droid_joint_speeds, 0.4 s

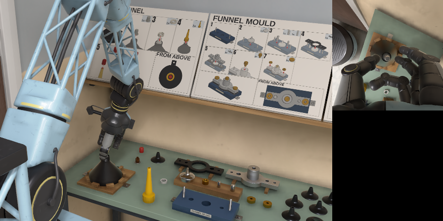R joints -6 35 9 112 26 31 -31, 657 234 948, 1 33 -94, 93 35 14, 40, tips 0 -33 176, 30 39 178, 0 30 178, -30 -25 119. Torso joints 540. Camera -384 -530 1607, 83 42 -37, 46 -88 3

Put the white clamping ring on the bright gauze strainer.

[-0.02, -0.11, -0.03, -0.02, -0.04, 0.13, 0.08, 0.74, 0.000, 0.000, 0.000, 0.000, 0.000, 0.000, 0.000, 0.000, 0.000, 0.000, 0.000, 0.000, 0.000]
